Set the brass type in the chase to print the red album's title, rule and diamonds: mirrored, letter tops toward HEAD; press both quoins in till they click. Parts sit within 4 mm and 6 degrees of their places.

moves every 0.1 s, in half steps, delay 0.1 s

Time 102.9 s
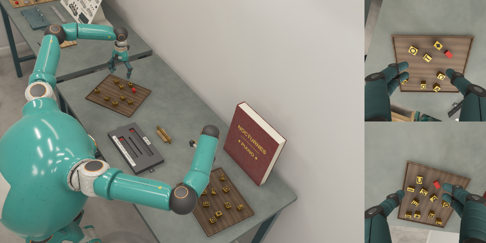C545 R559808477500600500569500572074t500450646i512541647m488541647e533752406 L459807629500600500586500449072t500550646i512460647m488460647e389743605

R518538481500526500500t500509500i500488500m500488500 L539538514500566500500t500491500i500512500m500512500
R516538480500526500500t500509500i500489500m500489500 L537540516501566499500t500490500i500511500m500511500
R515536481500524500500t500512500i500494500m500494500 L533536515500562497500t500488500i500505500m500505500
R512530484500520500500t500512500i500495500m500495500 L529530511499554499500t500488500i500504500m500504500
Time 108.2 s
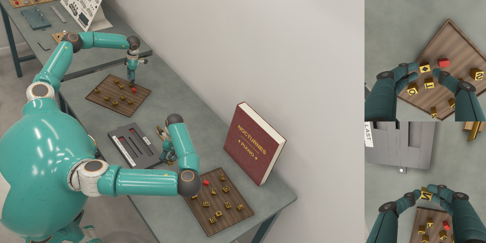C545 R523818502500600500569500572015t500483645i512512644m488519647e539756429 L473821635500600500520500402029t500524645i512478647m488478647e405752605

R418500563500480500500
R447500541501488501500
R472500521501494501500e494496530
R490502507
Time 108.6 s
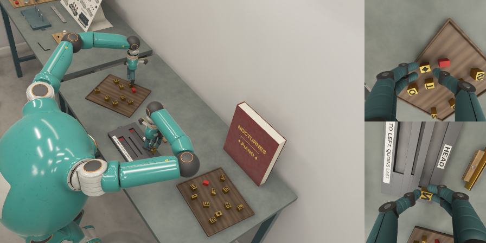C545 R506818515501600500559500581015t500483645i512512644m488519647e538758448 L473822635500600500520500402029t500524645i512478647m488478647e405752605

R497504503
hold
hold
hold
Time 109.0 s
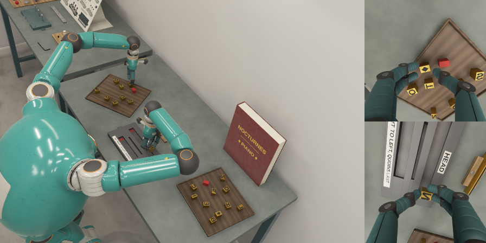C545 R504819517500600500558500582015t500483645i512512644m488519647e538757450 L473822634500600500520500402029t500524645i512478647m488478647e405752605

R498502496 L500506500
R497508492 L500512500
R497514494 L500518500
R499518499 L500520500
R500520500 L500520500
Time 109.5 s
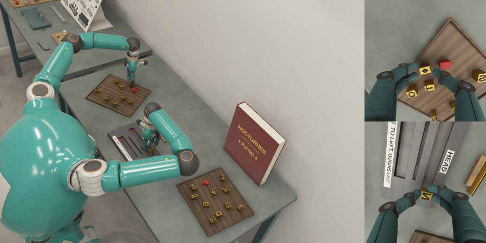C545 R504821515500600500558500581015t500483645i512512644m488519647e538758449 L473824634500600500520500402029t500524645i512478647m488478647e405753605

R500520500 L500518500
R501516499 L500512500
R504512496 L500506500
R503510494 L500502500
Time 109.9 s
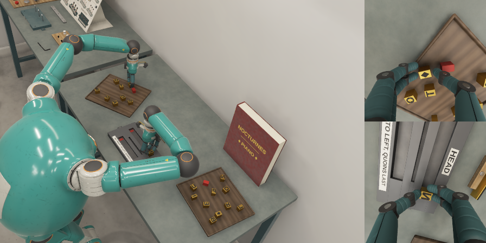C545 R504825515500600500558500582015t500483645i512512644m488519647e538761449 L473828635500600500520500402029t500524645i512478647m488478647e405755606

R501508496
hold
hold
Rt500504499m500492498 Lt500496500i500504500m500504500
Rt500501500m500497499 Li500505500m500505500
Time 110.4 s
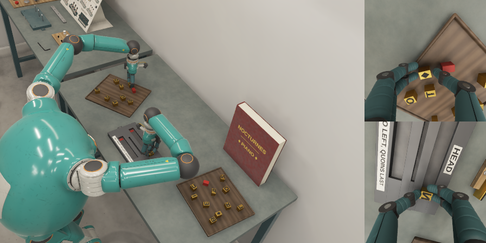C545 R504827515500600500558500582015t500483645i512512644m488519647e538762448 L473828635500600500520500402029t500524645i512478647m488478647e406755606

Rt500499500i500501500m500501500 Lt500495500i500505500m500505500
Rt500498500i500502500m500502500 Lt500498500i500501500m500501500
Rt500497500i500504500m500504500 Lt500497499i500502499m500503499
Rt500496500i500505500m500505500 Lt500494498i500504498m500505498
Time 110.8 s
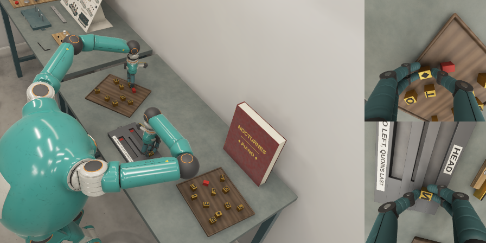C545 R504827515500600500558500582018t500482645i512512644m488520647e538762448 L473828635500600500520500402021t500520645i512482647m488481647e406755606

Rm500505500 Lt500492497i500506498m500507497
Rt500496499m500504500 Lm500507498
Rm500503500 L500500500m500508498
Rt500499500
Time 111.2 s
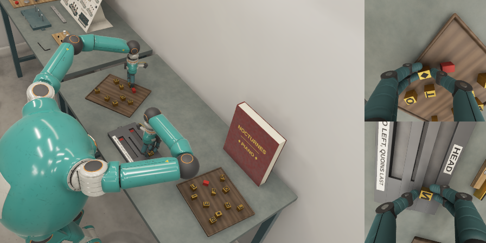C545 R504827515500600500558500582026t500478645i512517644m488525647e538762448 L473828635500600500520500402016t500517645i512487645m488481646e406755606

L500498500m500509497
R500490500 L500482500i500501500
R500478500t500501500 L501464499
R506472497t500500501i500503501m500498500 L501454490501498499500
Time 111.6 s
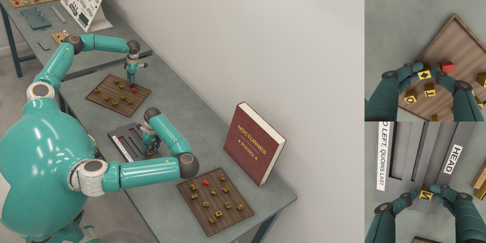C545 R504826515500600500558500582028t500477645i512517644m488526646e538761448 L473827635500600500520500402016t500517644i512488645m488481647e405755606

R515474492t500499500i500505501 L502458477500492500500e490474496
R540484480i500505501 L507474443500478500500e489470497
R567494470t500499500i500504501 L511490403500464500500
R587498461m500499500 L515496377500452500500
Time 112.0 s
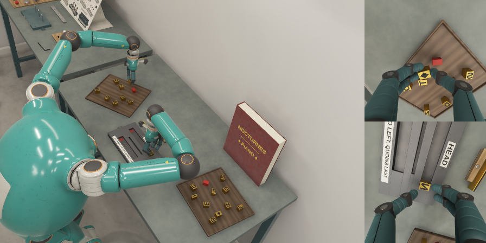C545 R509821513500600500558500582029t500476645i512521645m488524646e539759444 L474819628500600500527500404015t500517644i512489645m488481647e403749605

R595502455e501494432 L517500362500446500500
R599502453i500501501e498494435 L517500357500444500500
R599500453500498500500e496498444 L514500357499444501500e534476485
R599502453e494500451 L516500358499444501500e545470479
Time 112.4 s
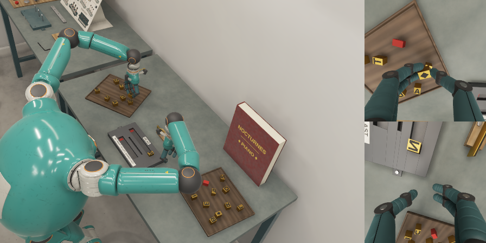C545 R529821503500600501558500582030t500476645i512523646m488524646e539758429 L477818599500600501561500421015t500517644i512489645m488481647e404745603

R599504453e495500459 L517500357500442500500
R599504453e495500468 L517500357499442499500
R598502452 L516498358499444499500
R598502455499498499500 L517498357497444500500
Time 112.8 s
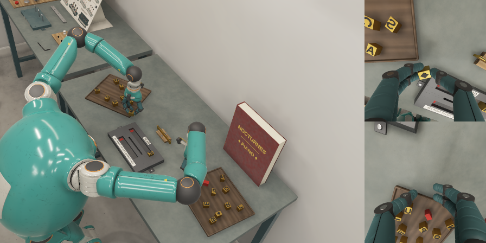C545 R551822493499600500557500582031t500476645i512524647m488524646e538758419 L481819567500600501589500454015t500517644i512489645m488481647e416738598

R599506453 L519502355499442501500
R599506453 L517500357500442500500e588472424
R596504456 L516498361499444499500
R584504461 L514498378499450499500
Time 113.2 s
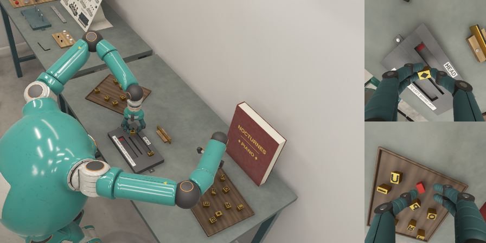C545 R573822483499600500557500582031t500476645i512524647m488524646e538760417 L484819535500600501600500494015t500517644i512489645m488481647e435733584

R570502467 L513500399499458499500
R548502479 L508500433500472500500
R524502489 L503500465499486501500
R507502498 L501500487
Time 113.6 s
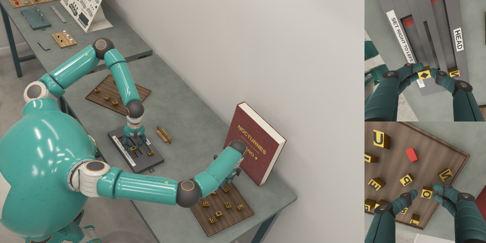C545 R589823475500600500557500582031t500476645i512524647m488524646e539762420 L487819512500600501597500525015t500517644i512489645m488481647e447730569

R501502501 L501502499499498499500
hold
hold
L500500500
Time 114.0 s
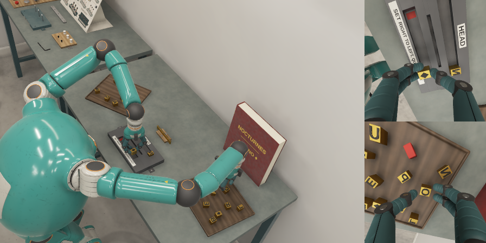C545 R590824475500600500556500583031t500476645i512524647m488524646e539763420 L487819511500600500596500528015t500517644i512489645m488481647e448730568

hold
R500502500
R501506499500498500500 L506504500500496500500
R501510499 L511508497500492500500
R501514501e500498503 L508512497500494500500
R501516501 L501516499
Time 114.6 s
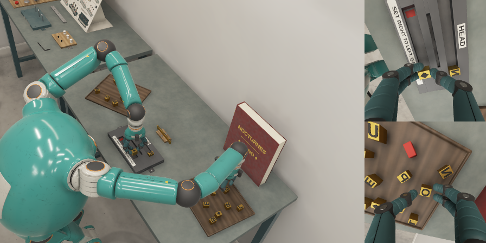C545 R590825475500600500556500583031t500476645i512524647m488524646e539763420 L488820511500600500595500530015t500517644i512489645m488481647e449731567

R500514500 L499518501
R500514500 L500518500
R500510500 L503514497
L504510496t500495499m500510497
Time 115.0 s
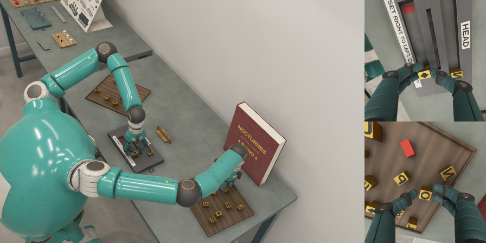C545 R590828475500600500556500583031t500476645i512524647m488524646e539764421 L488824510500600500595500531015t500517644i512489645m488481647e451733566

L503508497
L501508499
L501504499
hold
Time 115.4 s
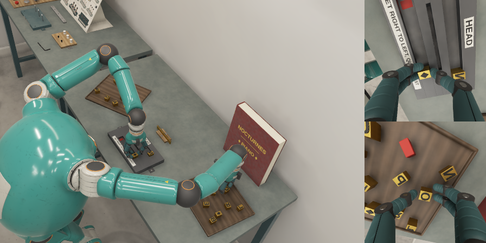C545 R590829475500600500556500583031t500476645i512524647m488524646e539764421 L489826510500600500595500531015t500518645i512489645m488482647e452734566

Lt500493498i500501500
hold
Rt500504500i500495500m500496500 Lt500495499m500508498
Lt500499499m500503499
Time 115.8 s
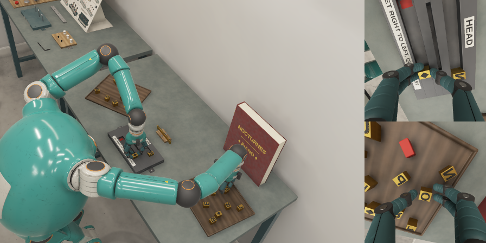C545 R590829475500600500556500583031t500476645i512524647m488524646e539764421 L489826510500600500595500531015t500517645i512489645m488482647e452734566

Rt500504500i500495500m500495500 Lt500501500i500498500m500499500
Rt500504500i500495500m500495500 Lt500502500i500497500m500498500
Rt500500501i500499500m500500501 Lt500503500i500495500m500497500
Rt500503499i500497499m500498499 Lt500504500i500495500m500495500
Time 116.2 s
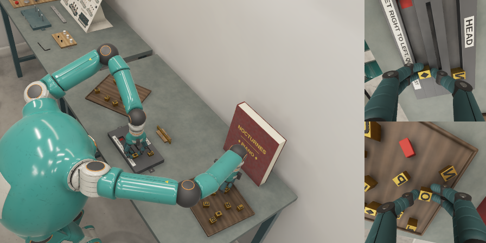C545 R590829475500600500556500583021t500480645i512518647m488519647e539764421 L489826510500600500595500531018t500519645i512488645m488480647e452734566

Rt500506497i500496498m500495498 Lt500505500i500492501m500495500
Rt500508497i500494498m500494498 Li500492502m500495500
Rm500494498 Lt500503500m500496500
R500500500m500493498 Li500496501
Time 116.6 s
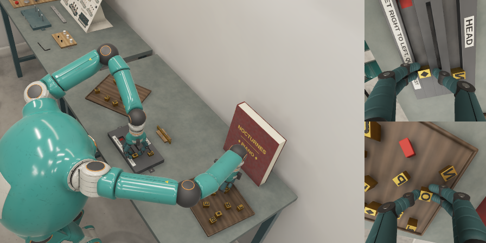C545 R590829475500600500556500583017t500482644i512514645m488519646e539764421 L489826509500600500595500531028t500524645i512481645m488476647e452734566

R500498500i500498500m500492498
R500484500t500506499 L500490500
R500468500 L499478501i500499500
R493460504t500506498i500499499m500491497 L497472509500496500500t500499500m500502500
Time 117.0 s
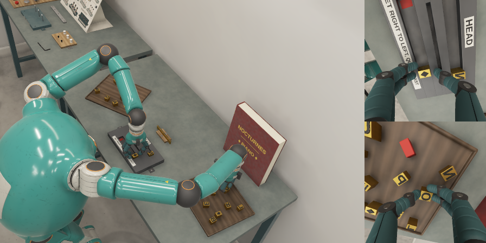C545 R590827475500600500556500583015t500483645i512511645m488519647e539763421 L489825510500600500595500531033t500525645i512477646m488474647e452734566

R480462509 L495474520500490500500m500503500e479478513
R453476524 L486484553500476500500e464478532
R420492540t500507498i500499500m500489497 L477496586500460500500
R397500554 L471502610500446500500
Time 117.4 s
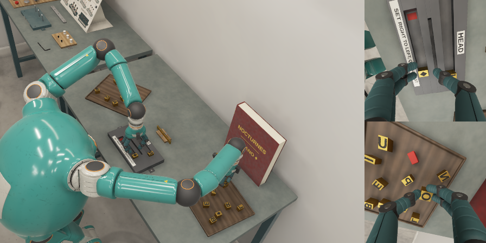C545 R585820478500600500556500583014t500483645i512510644m488519647e538760419 L487820515500600500592500540031t500524645i512477646m488476646e446729570

R386498560501502501500 L467500623500440500500
R381498561e500490508 L462502627500438500500
R380500560e504492525 L462502627501438501500
R380500560t500506498m500491497e505496535 L465502627501440501500
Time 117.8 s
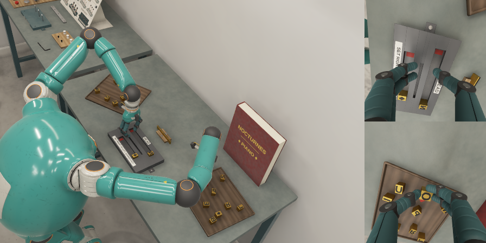C545 R561820490500600500556499583013t500484645i512509644m488519647e538758418 L480820542501600499565500576031t500524645i512477646m488476646e429728586

R383500560500502500500t500505498i500501500e506496549 L467504628501440501500
R383500560m500492497 L465506627501438501500
R381500561t500504499i500501501 L465504627500438500500
R383500560t500505499m500490497 L465506627500438500500e431514523
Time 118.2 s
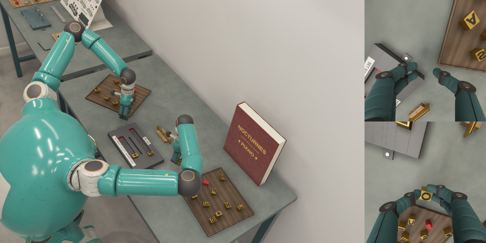C545 R534820503501600500557499582014t500483645i512510644m488519647e539758429 L473821570500600500524500597031t500524645i512477646m488476646e410730596

R387498558t500506498i500499500 L465506624501440501500
R397500551t500507498m500489497e491498582 L471504610503448500500
R415500543t500506498i500499500m500492498e488494571 L474504591503456500500
R446500528t500504499i500501501m500493498 L483504558501470501500e479520510
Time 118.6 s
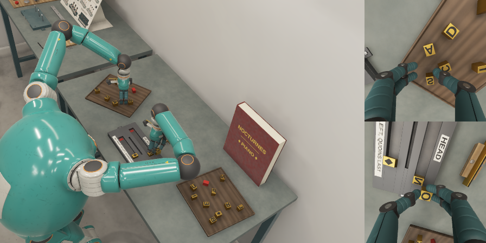C545 R509820516501600500557500582014t500483646i512510645m488519647e538758447 L465822597500600499479501598031t500524645i512477646m488476646e396734600

R471500514501502501500t500503499i500502501m500494498 L492502531501484501500e486518509
R489502506t500502499i500503501 L499502513
R499502501t500502499 L501502501
Rm500495498
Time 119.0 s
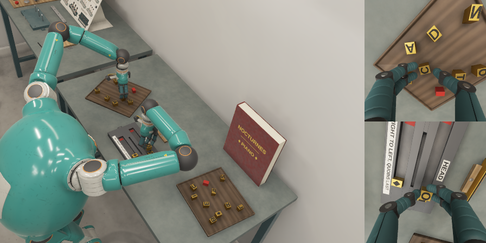C545 R501820520500600501558499582015t500482646i512511645m488519647e537758454 L463823606500600500465500593031t500524645i512477646m488477646e393737602

R500500500
Rt500504499m500494498
Rt500505498i500499499m500493498
R500500500t500506498i500498499m500492498
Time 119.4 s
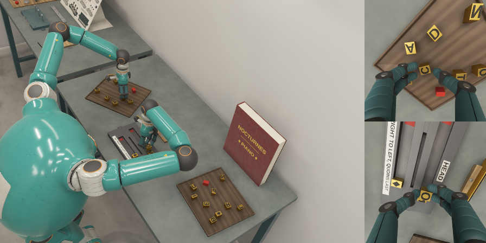C545 R501821520500600501558500582016t500482646i512512646m488519647e537758454 L463823606500600500465500594031t500524645i512477646m488477646e393737602

R500504500 L500506500
R500510497500502500500t500507498i500498500 L500510500500498500500
R500514497m500491497 L501514499
R501516499t500506498m500492497 L501514499
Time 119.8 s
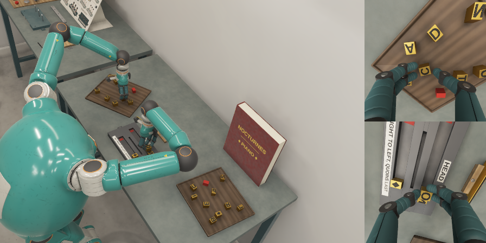C545 R501822520500600501558500581015t500483646i512510645m488519647e537759454 L463824606500600500464500593031t500524645i512477646m488477646e394738602

R501516499t500504499i500501501m500493498 L500516500
R501514496t500503499i500502500m500494498 L497514500
R501510496t500502499 L499510499
R503506497i500502500m500495498 L500504500
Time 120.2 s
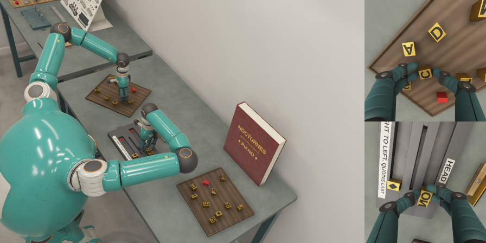C545 R501825519500600501558500581015t500482646i512511645m488519647e537761454 L463827606500600500464500593031t500524645i512477646m488477646e395739603

R501504499i500502501
Ri500501500m500494498
Rt500506498i500498500m500492498
Rt500508497i500496499m500491497 L500500500
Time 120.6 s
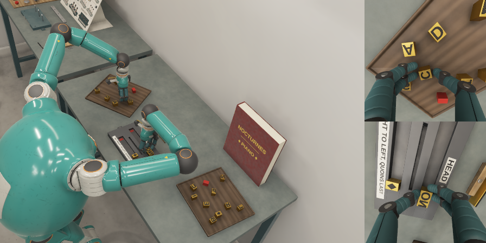C545 R501826519500600501558499581016t500482646i512512646m488519647e537761453 L463828606500600500464500593031t500524645i512477646m488477646e395739603

Rt500506498i500497499m500493498 Lt500496500i500504500m500504500
Rt500502499i500501500m500498499 Lt500495500i500505500m500505500
Rt500498500i500503500m500501500
Rt500497500i500505501m500502500 Lt500495500i500505500m500505500
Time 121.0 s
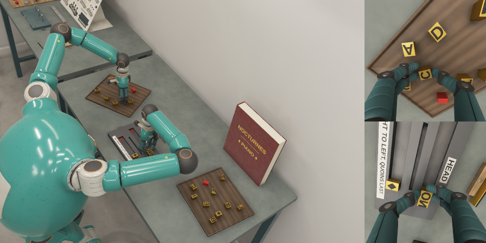C545 R501826519500600501558500581015t500482645i512510645m488520647e537761453 L463828606500600500464500593024t500521645i512480646m488480646e395739603

Rt500496501i500506501m500503500 Lt500498500i500501500m500501500
Rt500495500i500506500m500504499 Lt500495498i500503499m500503499
Rt500495500i500509501 Lt500493497i500504498m500506498
Rm500502500 Lt500493497
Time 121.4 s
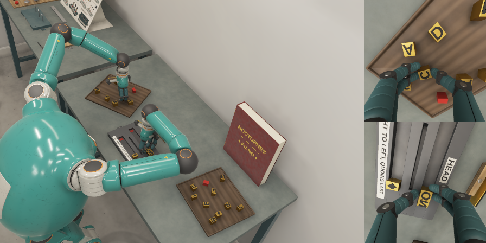C545 R501826519500600501558500581025t500478646i512516646m488523647e537761453 L463828606500600500464500593019t500518645i512483646m488481647e395739603

Lt500493498i500504499m500508498
Ri500503500
R500498500m500499500 L500498500m500509497
R500490500i500501500 L500484500i500502500
R501478499 L501468499m500510497
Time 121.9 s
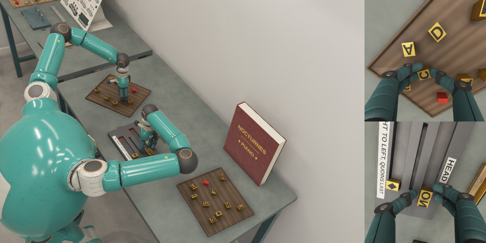C545 R501826519500600501558500581031t500475646i512523646m488524647e537761453 L463828606500600500464500593015t500517645i512487645m488481647e395739603

R507472496499498499500 L504460493499504499500
R518474490499494499500 L508464480499512499500
R547484470499486501500 L524478448500530500500
R578496447499476501500 L540490414501550501500e548482487
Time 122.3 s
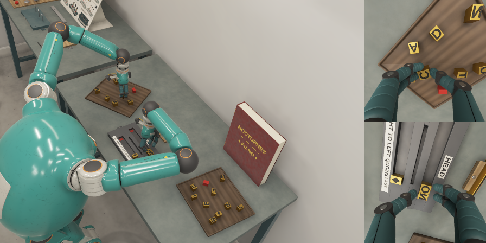C545 R503821518500600500557500582031t500475646i512523646m488524647e537758451 L464820604501600500468500595015t500517645i512489645m488481647e393737602

R601502431500468500500 L551498391501564501500e566482483
R614502423500464500500 L556498377500572500500e579486478
R615502422500462500500 L557498372499576499500e587490472
R614504423500462500500 L557500375497576500500e591492465
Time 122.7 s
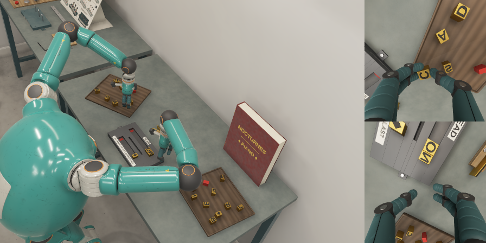C545 R524820504500600500537500593031t500475646i512523646m488524647e539759431 L474819581500600501514499599015t500517645i512489645m488481647e407733598

R615506425500462500500 L557502375499574501500
R617506423499462499500 L559500374500574500500
R615506422499462499500e486496448 L557498372499574499500
R613506425499462499500e488498461 L556498377499574499500
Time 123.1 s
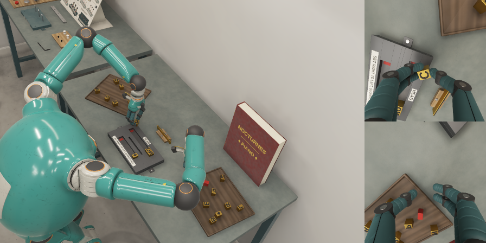C545 R550822487499600500510500600031t500475646i512523646m488524647e537759413 L487819553499600501566500575015t500517645i512489645m488481647e428733589

R600506435500466500500e492502476 L549500393499564499500
R582506445500472500500e497504489 L541500410499552499500
R553504465499482499500e497504492 L525500441500536500500
R528502482500490497500e498500496 L513500471500520500500
